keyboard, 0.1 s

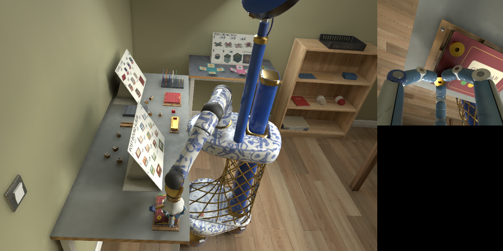R 0 1023 707, 1 100 0, 12 0 99, 13, tips 0 -15 132, 13 4 132, -13 9 132. Base. Camera 1060, 4 59 81, 100 -7 0

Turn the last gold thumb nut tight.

> r4 thumb 0 -1 0 index 2 1 0 middle -1 1 0
